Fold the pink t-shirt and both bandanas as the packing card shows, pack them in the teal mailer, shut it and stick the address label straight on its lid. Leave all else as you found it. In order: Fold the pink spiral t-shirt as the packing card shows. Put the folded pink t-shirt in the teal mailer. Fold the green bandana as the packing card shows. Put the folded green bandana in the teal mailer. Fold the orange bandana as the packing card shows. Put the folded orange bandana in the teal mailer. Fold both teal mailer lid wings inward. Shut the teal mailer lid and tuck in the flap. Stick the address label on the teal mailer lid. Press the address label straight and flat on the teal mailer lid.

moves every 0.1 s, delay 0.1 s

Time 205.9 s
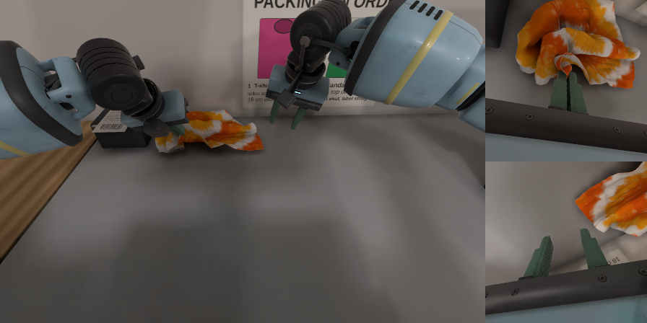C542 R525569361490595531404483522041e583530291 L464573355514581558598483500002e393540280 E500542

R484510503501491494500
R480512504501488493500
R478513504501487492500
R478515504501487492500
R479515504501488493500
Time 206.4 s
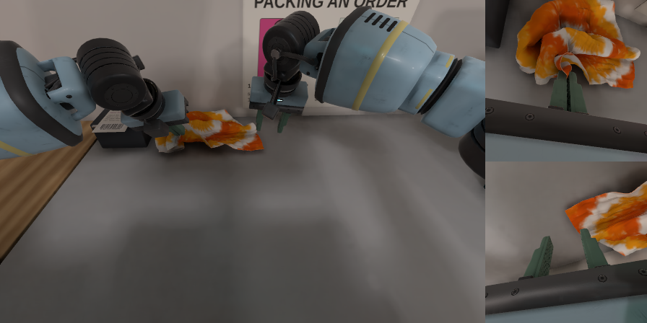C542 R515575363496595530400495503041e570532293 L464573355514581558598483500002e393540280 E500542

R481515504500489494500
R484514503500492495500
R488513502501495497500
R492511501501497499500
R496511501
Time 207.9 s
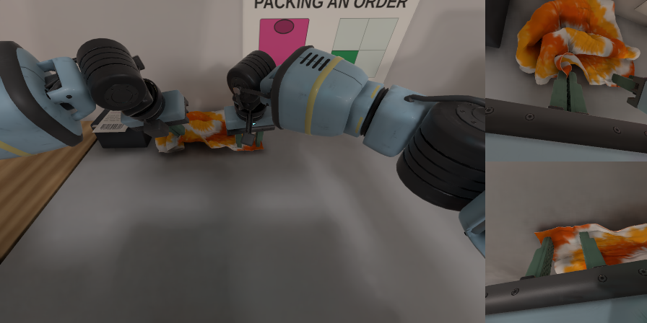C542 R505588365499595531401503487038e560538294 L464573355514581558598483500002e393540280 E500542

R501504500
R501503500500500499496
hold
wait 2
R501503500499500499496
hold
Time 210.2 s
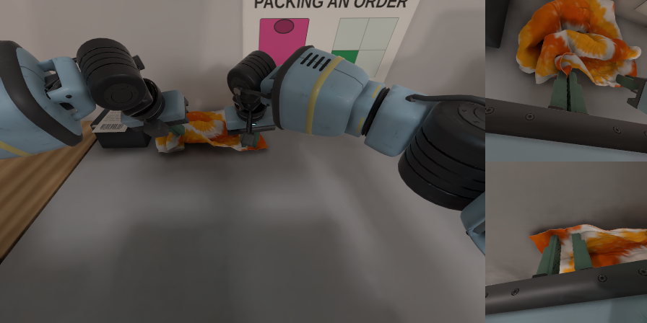C542 R505588365500595531401504487014e560538294 L464573355514581558598483500002e393540280 E500542

hold
hold
R500502500500500499495
hold
R501502500
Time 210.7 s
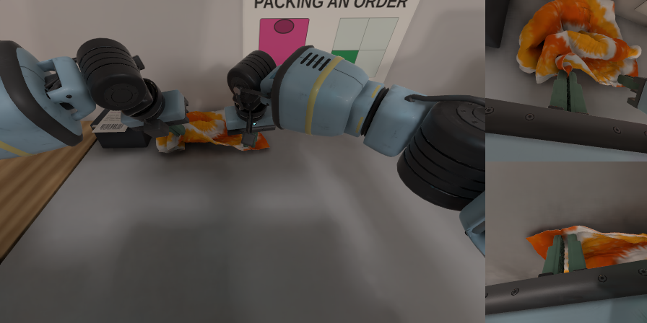C542 R505588365500595531401504487007e560538294 L464573355514581558598483500002e393540280 E500542

hold
R501502500500500500492
hold
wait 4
R501497500499500500500
R501492500499499500510
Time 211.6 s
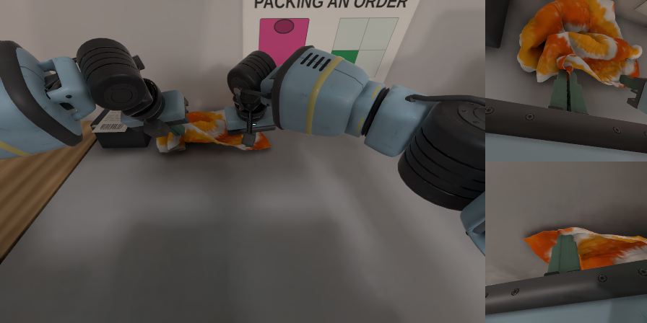C542 R505588365500595531401504486000e560538294 L464573355514581558598483500002e393540280 E500542

R501489500499499499507
R501491500499499499510
R502494501499498500500
R505498501499498500523
R508500501499498500500
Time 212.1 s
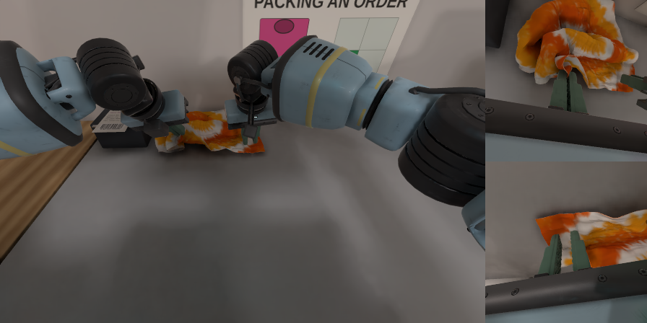C542 R506584365500596529401504484023e560536294 L464573355514581558598483500002e393540280 E500542

R508500500499497500514
R506500500
R504501500499499501500
R503502500
R502504500500499500500
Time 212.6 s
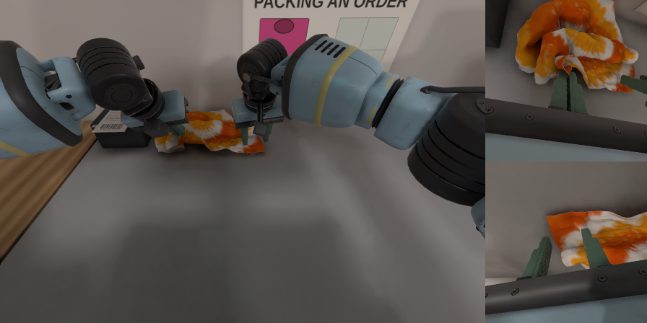C542 R510585365498596527402503480044e563537294 L464573355514581558598483500002e393540280 E500542

R500507500
R499509500
R499509500
R500509500
hold
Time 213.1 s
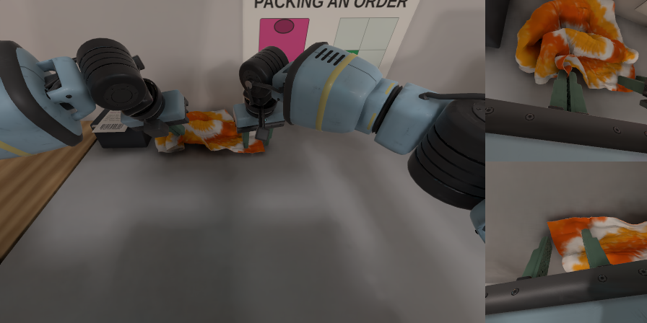C542 R510588365498596528402504480044e564539294 L464573355514581558598483500002e393540280 E500542

hold
hold
R500504500499500499495
hold
hold
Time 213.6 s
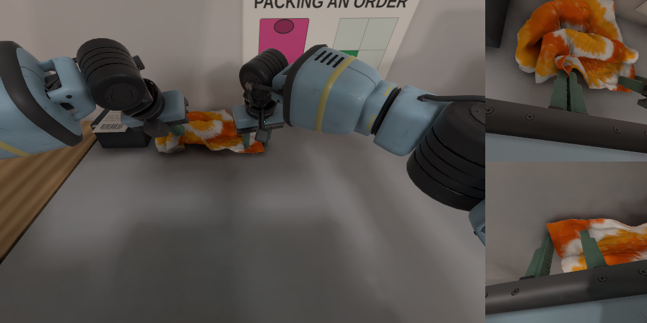C542 R510588365498596527402503480039e563539294 L464573355514581558598483500002e393540280 E500542

hold
R501504500500500500496
R500504500
hold
hold
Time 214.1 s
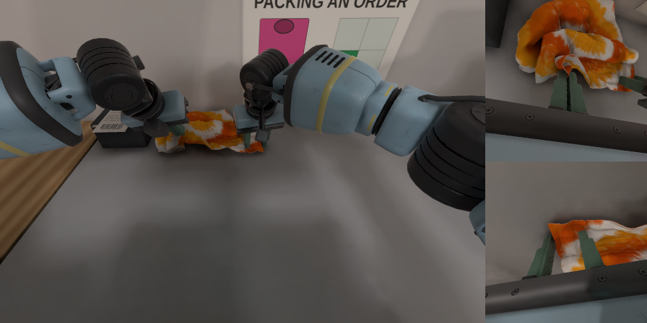C542 R509589365497596528402503480035e564539294 L464573355514581558598483500002e393540280 E500542

R500504500500500499496
hold
hold
hold
R500504500500500499496
hold
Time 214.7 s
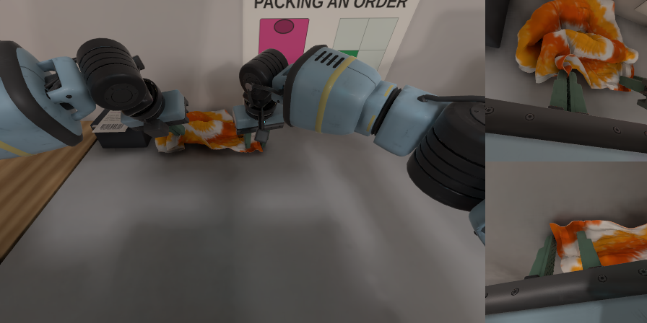C542 R509589365497596528402503480027e564539294 L464573355514581558598483500002e393540280 E500542

R500504500
hold
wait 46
R500504500499500499496
hold
R500504500500500500497
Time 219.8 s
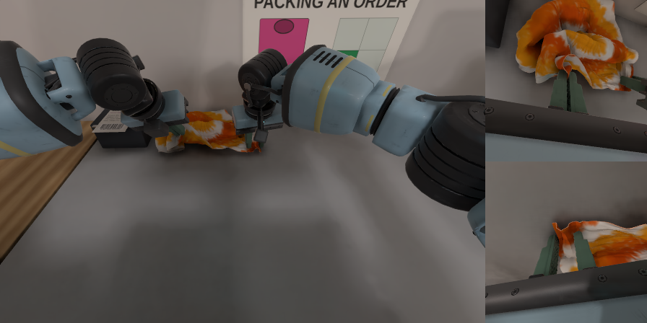C542 R509589365498596527402503480023e563539294 L464573355514581558598483500002e393540280 E500542

R500504500500500500490
R500503500500500499497
R500503500500500499505
hold
R499503500
R499503499500500500496
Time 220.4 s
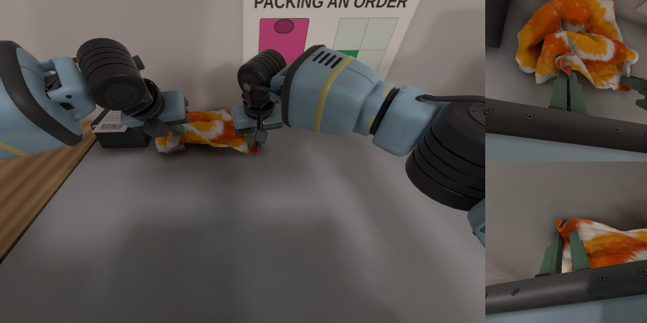C542 R509589365497596528402503480013e563539294 L464573355514581558598483500002e393540280 E500542

R499503499
R499503500
R499503500499500499495
hold
hold
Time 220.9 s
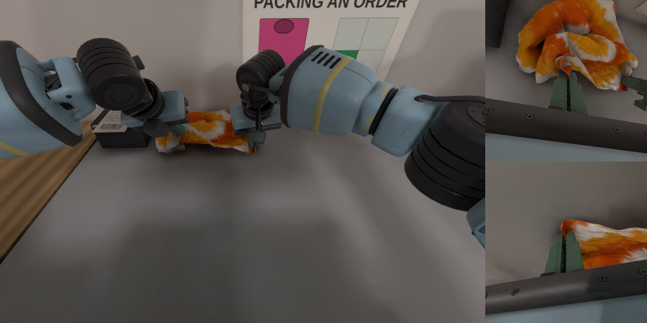C542 R508589365498596528402504480002e562539294 L464573355514581558598483500002e393540280 E500542

hold
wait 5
R502496498501501501500 L499496500
R503488497503503502500 L499490499
R505479496504504504500 L499485497501500499500
R506475494504504505500 L499483496
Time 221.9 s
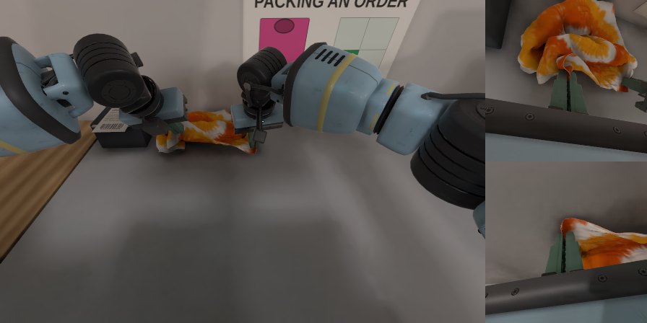C542 R509585364497595530402502482002e567536294 L464570354515580558598482500002e392539279 E500542

R507471494505504505500 L498481497501500499500
R507469493506504505500 L499479497502500499500
R507467493506504505500 L499478496502499499500
R508467492506505505500 L499477495501499499500e499488498
R508467492506504505500 L499476496501500499500e498487497
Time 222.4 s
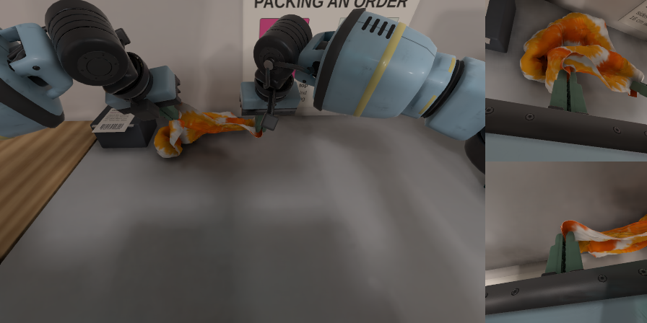C542 R512569360490591541401494490002e580529291 L463559352515578560598481500002e391534278 E500542

R508468491506504505500 L499476496502500498500e498489497
R507467491506504505500 L500475495502499498500
R508466490506503504500 L500474493502499499500
R509464488506503504500e517483490 L501472492503499499500
R509462487506503504500e518482488 L501469490504499498500
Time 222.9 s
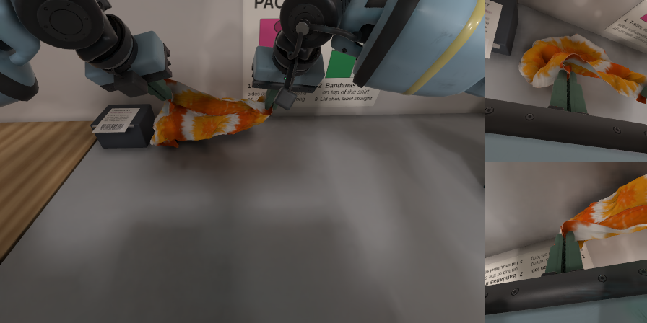C542 R517551354486584552401486496002e590521287 L463545349517576563598478500002e391529277 E500542

R509460485507503504500 L501466489504499498500
R510459484507503505500 L500465488504499498500
R511459484507503505500 L501465488504499498500e498484494
R510459484507502504500 L501465487504499497500e499483494
R509459483507502504500 L501465487504499497500e500486495
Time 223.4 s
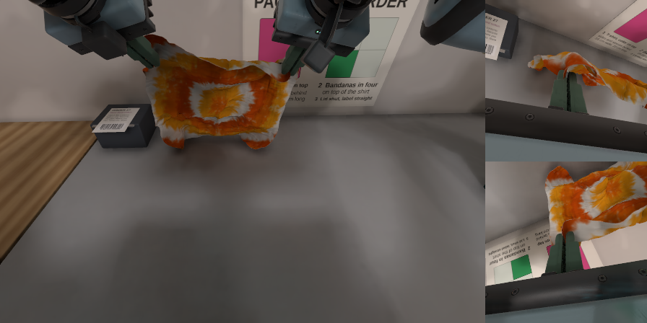C542 R522529346482575563402478499002e599513280 L463527343518570569597475500002e390521274 E500542

R509461483507503504500 L501466487504499498500e502486496
R509464485506503503500 L501468488504499498500e503485496
R509465486506502503500e507492492 L501470489504499498500e501486495
R508469487505502503500e505498496 L501473490503499498500
R507474489504502503500e504498496 L501476491503499498500
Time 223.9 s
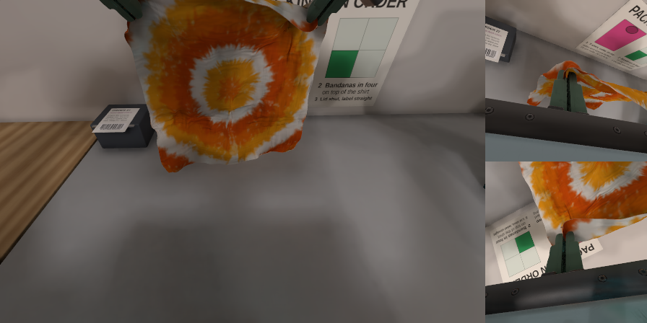C542 R527509337480566573404472499002e603508275 L463509336520564574596471500002e391513272 E500542

R506479492504501502500 L500481493
R504482493503501501500 L500486495502500499500
R503490496502501501500 L500491497
hold
hold
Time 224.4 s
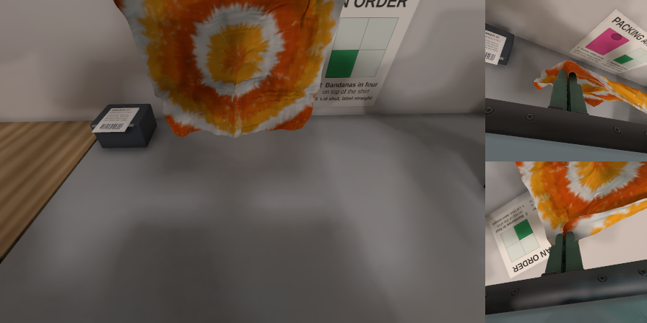C542 R529500333480561577405469500002e604506273 L464501333521561577595469499002e391511271 E500542

hold
hold
hold
hold
hold
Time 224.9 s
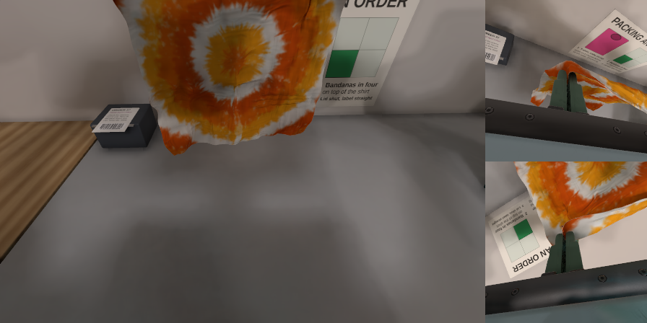C542 R529500333479561577405469500002e604506273 L464501333521561577595469499002e391511271 E500542

E501487
E501462
E500438
E500430
E500445
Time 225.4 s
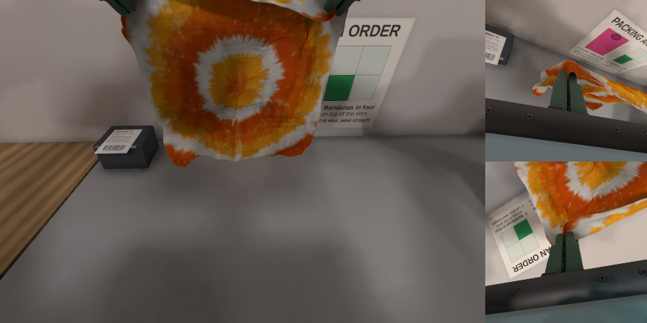C533 R530504332480561577405469500002e605509272 L464505332521561577595469499002e392514270 E500533

hold
hold
hold
hold
hold
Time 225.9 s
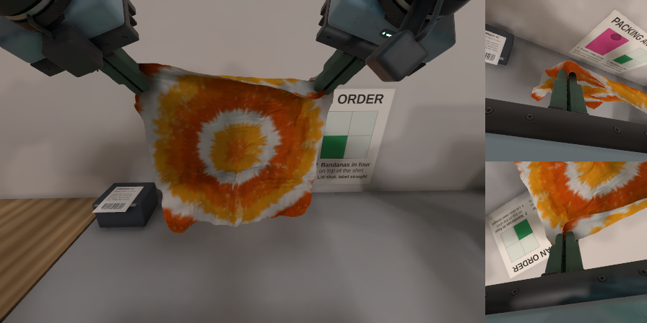C524 R530507331480561577405469500002e605513271 L464509331521561577595469499002e392518269 E500524

hold
hold
hold
hold
hold
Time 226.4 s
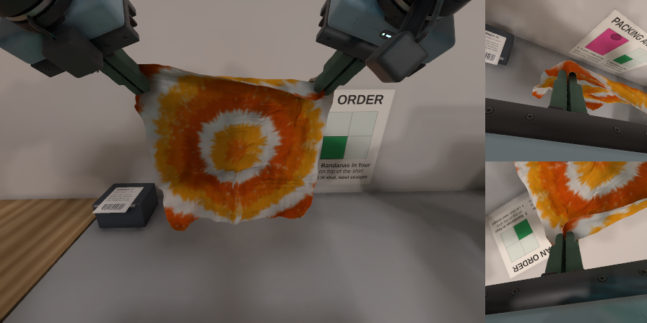C524 R530507331480561577405469500002e605513271 L464509331521561577595469499002e392518269 E500524

hold
hold
hold
hold
hold
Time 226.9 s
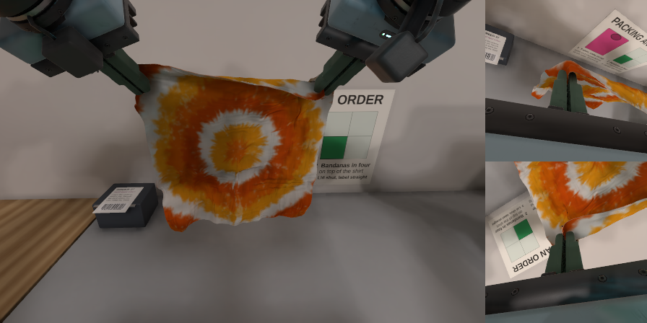C524 R530507331480561577405469500002e605513271 L464509331521561577595469499002e392518269 E500524

hold
hold
hold
hold
hold
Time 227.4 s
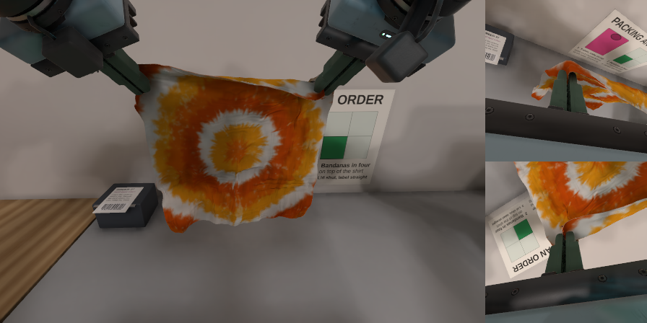C524 R530507331480561577405469500002e605513271 L464509331521561577595469499002e392518269 E500524

hold
hold
hold
hold
R501502493497499499500 L500503493497500500500
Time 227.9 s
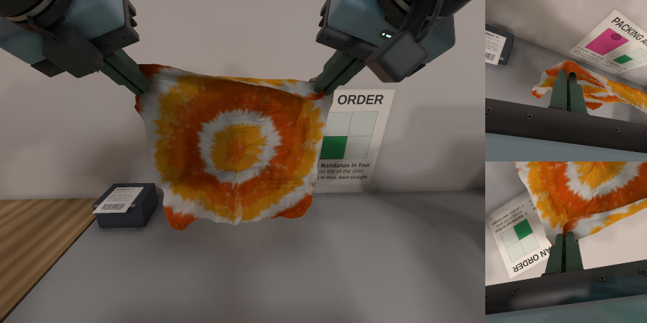C524 R530507331480561577405469500002e605513271 L464509331521561577595469499002e392518269 E500524

R502504485494498499500 L501505485494501500500
R504505478491498500500 L502506478491503500500
R505507474489497500500 L502507473489504500500
R505508470487496500500 L503508470488504500500e498495496
R505508467486496500500 L503509468487504500500
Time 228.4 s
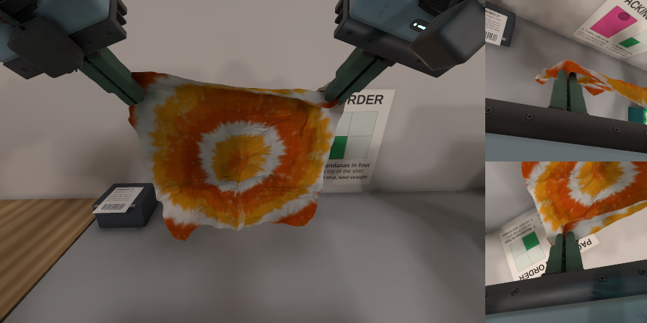C524 R531511319476573564405469500002e607513269 L466512319524572564595469499002e391517268 E500524

R505508467486496499500 L503509467486504500500
R505509468487496499500 L502509468486504500500
R505510471488497500500 L502510471488503500500
R505510475490497500500 L502511475490503500500
R504511482492497499500 L501511481492502500500
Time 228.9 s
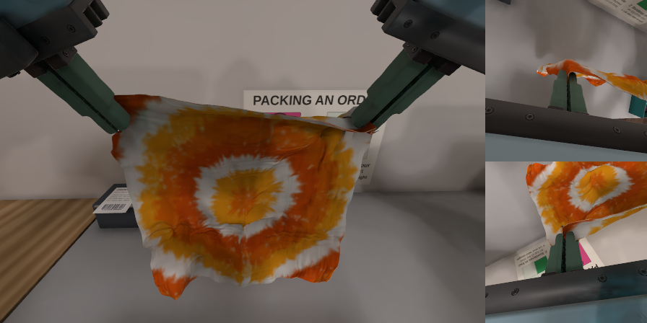C524 R533515303472584546405469500002e610514268 L467517303528585545595469499002e391517268 E500524

R502511488494498499500 L500512488495501500500
R501514496498500500500e505504498 L500514496
R501516502501501500500e507506498 L499517503501499500500
R501520507503501500500e508510499 L499520507503498500500
R501523510504501499500 L499522510504498500500
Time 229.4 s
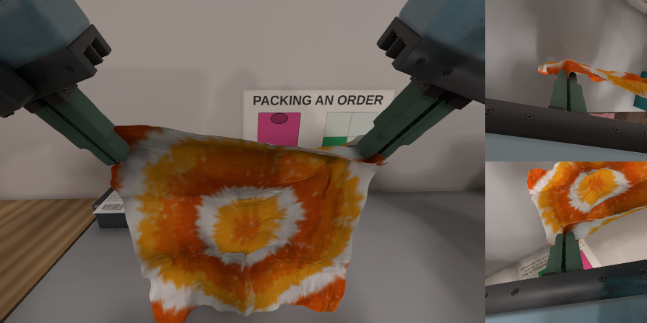C524 R534523302472585544405468500002e613517267 L468525302528585544595469499002e388521268 E500524

R501525512505502499500 L499524513505498500500e491512498
R501524513506502500500 L499524514506498500500
R501524516506502500500 L499524516506498500500
R501524519507502500500 L499524520507497500500
R501524524507502500500 L499525525507497500500
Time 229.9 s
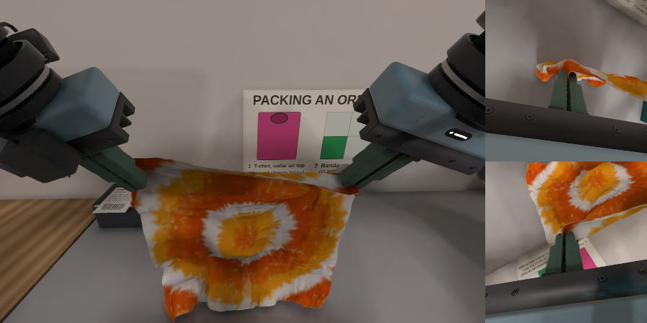C524 R534535310473580554405469500002e617525268 L468538310526580553595469499002e385527268 E500524

R501525528508503500500 L499524528508497499500
R501525531508503500500 L498525531508497499500
R501525533508503500500e500513504 L498525533508497500500
R501525534508502499500 L499525535508497500500
R501525535507502499500 L499524536508497500500
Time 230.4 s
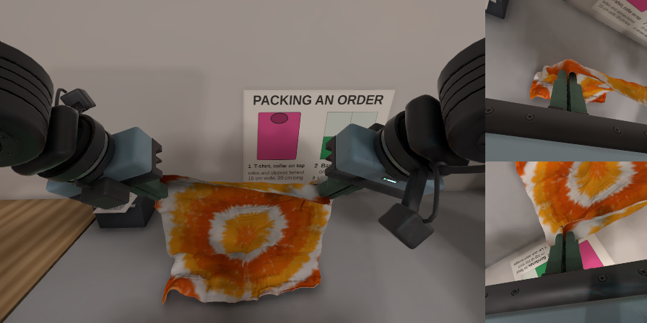C524 R534549326476572565405468500002e617533271 L468551326524572565595469499002e385537271 E500524

R500525535506502500500 L499524536506497500500e503513505
R500524535505502499500 L499523535505498500500
R501523535504501499500 L499523535504499501500
R501523536503501499500 L499524536503499501500
R501526538502501498500 L499524539503499501500
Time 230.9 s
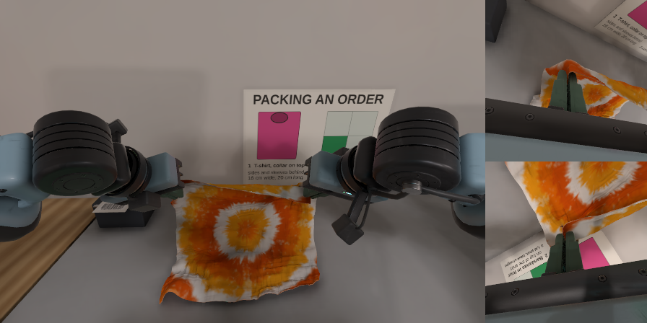C524 R534560345478567571405469500002e614541275 L468562345522567571595470500002e388544274 E500524

R501526541502501498500 L499525541503499501500
R501525541502500498500e486509511 L499525541502499502500e514510509
R501524540502500498500 L499524540502499502500
R501522537502501498500 L499521537502499502500
R501521533501501498500 L499520534
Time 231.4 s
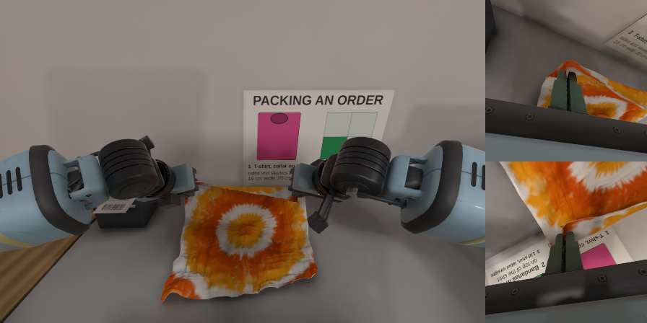C524 R534573366481565573404472500002e606547281 L468575366519565574596473500002e396551280 E500524

R501517528501500498500 L498516528501500501500
R501513521 L499513521501500501500
R501507512 L499507511
hold
hold
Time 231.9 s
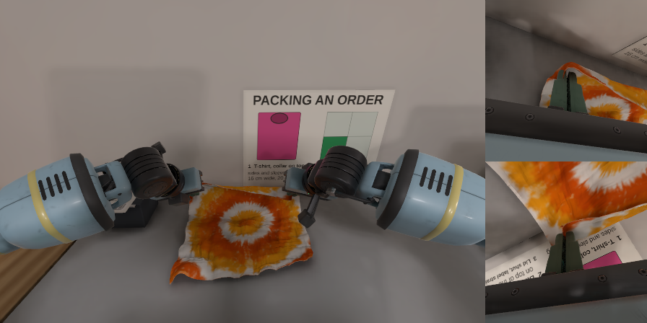C524 R534578375482565574404474500002e601550284 L468580375518564574596474499002e401553283 E500524

hold
L499501501
E500503
E500519
E500546
E500571
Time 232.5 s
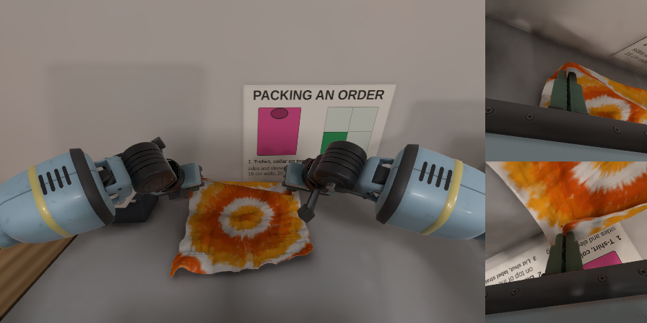C528 R534576375482565574404474500002e601548284 L468579375518564574596474499002e401552283 E500528

E500579
E500562
hold
hold
hold
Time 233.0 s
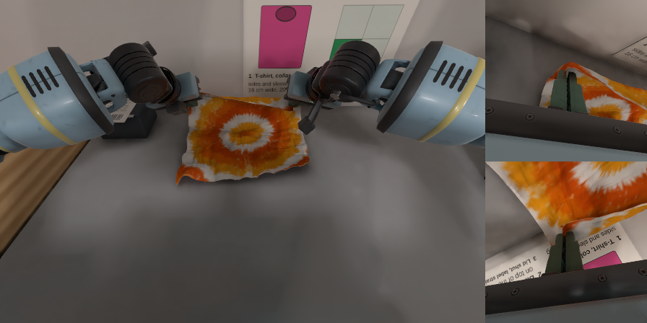C545 R534569377482565574404474500002e601541286 L468572378518564574596474499002e401545285 E500545

hold
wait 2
R501500499 L499499499
R501494494498500499500 L499496495501499500500
R501487488496499500500 L499491490
R501482482494499500500 L499487485502499500500e491491496
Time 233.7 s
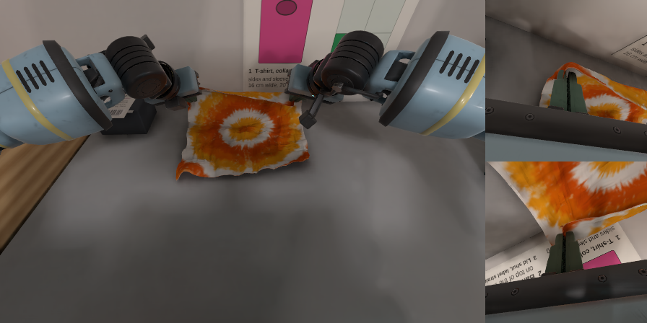C545 R534567375482567572404474500002e602540285 L468570376518564575596474500002e400544285 E500545

R501480479492498500500 L499485482
R500483477491498499500 L499487480501500500500
R500488475491498499500 L499491480501500500500
R501497473490498498500 L499497480
R501503471490497498500 L499502479
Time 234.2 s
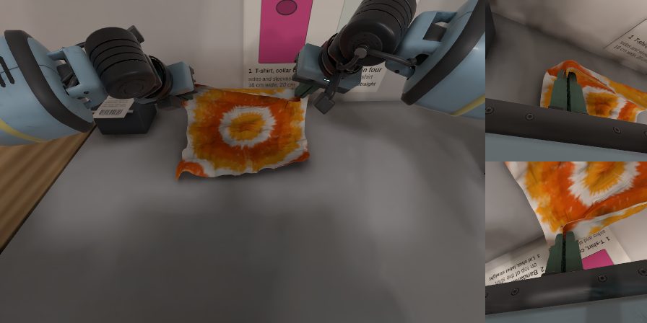C545 R534559362480577560403475500002e605534284 L468564365518562577597474499002e394541282 E500545

R501509470489497498500 L499506478
R501512469488498497500 L499508478
R501515470488498497500 L499510479e490502493
R501516473489498497500 L498512480
R501518477489498497500 L499514481500499501500
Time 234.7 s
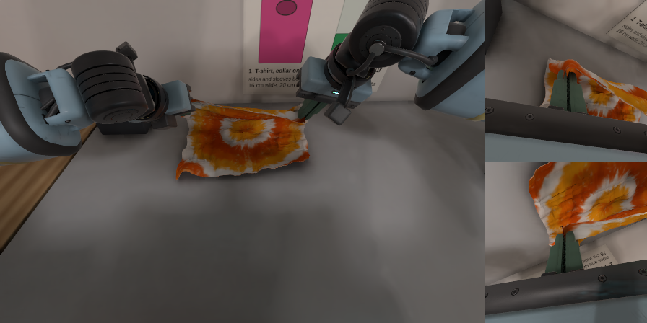C545 R533566346480588543402478500002e607534282 L468569354518562577596474499002e389544278 E500545

R501521480490498496500 L499516483500499503500
R501523482490498496500 L499518484500499504500
R501524484491498496500 L499519484499499505500
R501521487493499496500 L499517487500499505500
R501517490494499496500 L499513491500500504500
